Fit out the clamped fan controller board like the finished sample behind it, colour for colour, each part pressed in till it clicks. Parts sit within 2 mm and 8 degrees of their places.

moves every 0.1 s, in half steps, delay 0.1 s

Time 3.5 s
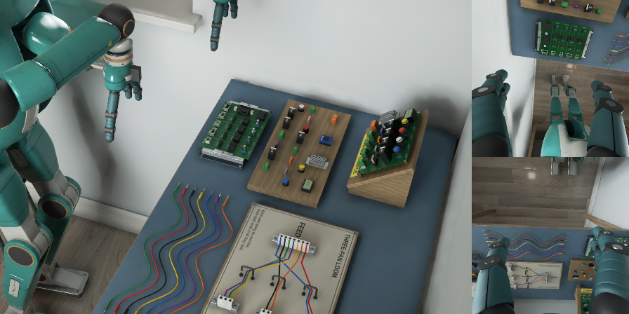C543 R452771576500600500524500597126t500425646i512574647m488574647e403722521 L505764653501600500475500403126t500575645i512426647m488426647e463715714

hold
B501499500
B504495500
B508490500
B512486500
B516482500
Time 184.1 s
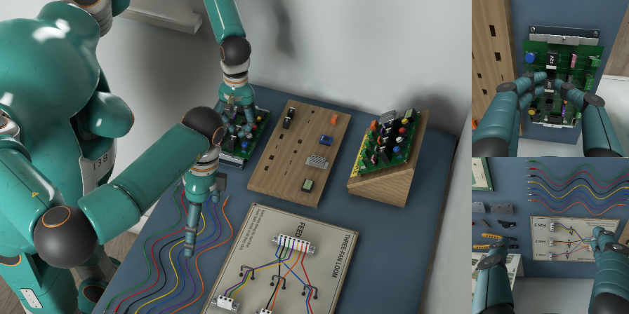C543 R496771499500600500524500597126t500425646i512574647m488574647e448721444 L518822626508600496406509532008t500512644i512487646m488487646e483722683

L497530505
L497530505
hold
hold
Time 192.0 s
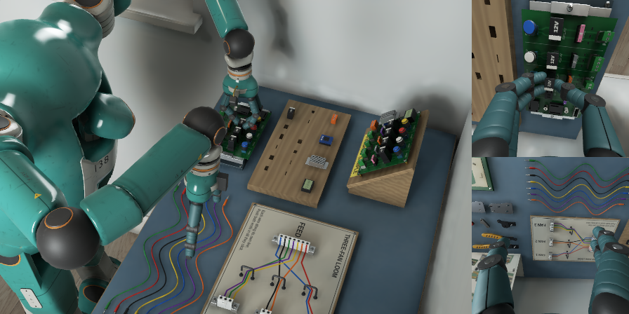C543 R497771499500600500524500597126t500425646i512574647m488574647e448722443 L521822635509600497405509529009t500513644i512486646m488485646e479722686

hold
L500500500
hold
L500498500
L500488500
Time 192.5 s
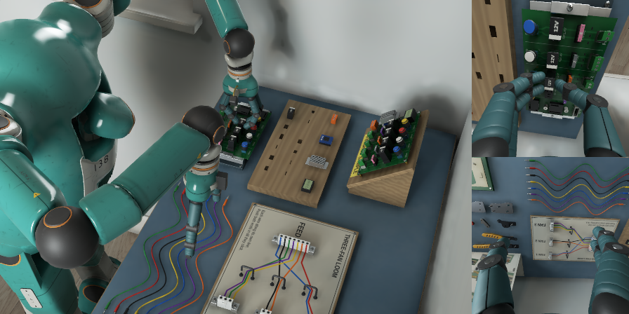C543 R497771499500600500524500597126t500425646i512574647m488574647e448721443 L521822635509600497405509529013t500514643i512484646m488483646e479721686

L503476502t500500499i500499500m500499500
L518464508
L536462517501502503500t500501501i500498500
L563474531501504503500t500504502i500498500m500498500
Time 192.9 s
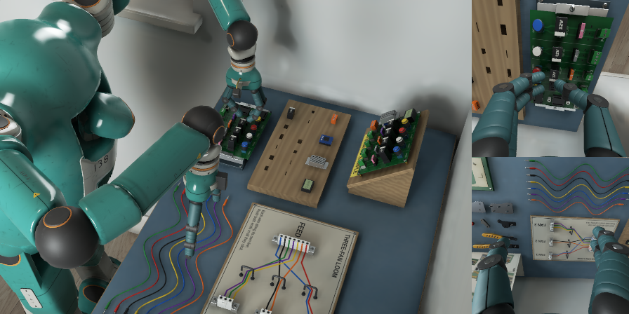C543 R497771499500600500524500597126t500425646i512574647m488574647e448721443 L524816636509600497405509529014t500514642i512483646m488483646e477720687

L584492543501504503500t500505502
L591510547502502504500t500505502i500498501
L589520546502502504500e544518468
L579524540502504501500e543520467
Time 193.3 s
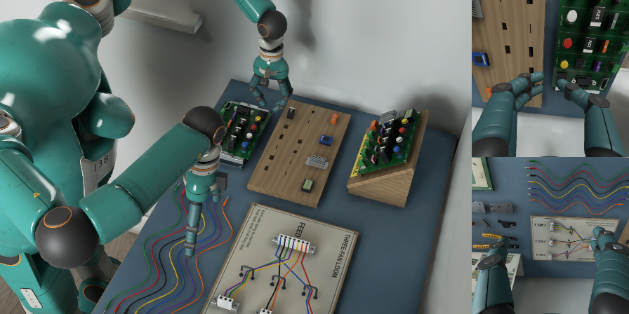C543 R497771499500600500524500597126t500425646i512574647m488574647e448721443 L541815645506600497405506531020t500519645i512481646m488481646e481721684

L567524533
L544520524500502500500
L524522514502502501500
L510512506
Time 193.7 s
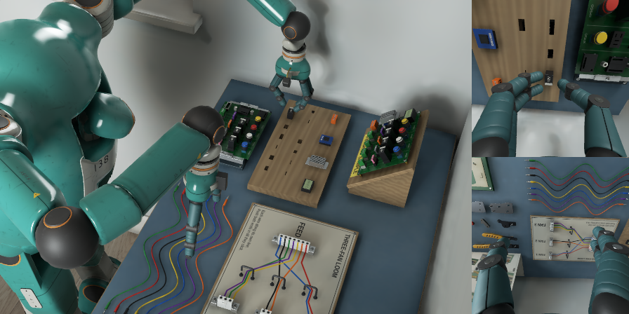C543 R497771499500600500524500597126t500425646i512574647m488574647e448721443 L554820652505600497406505533022t500520645i512481647m488481646e489726678

hold
hold
hold
L500502500
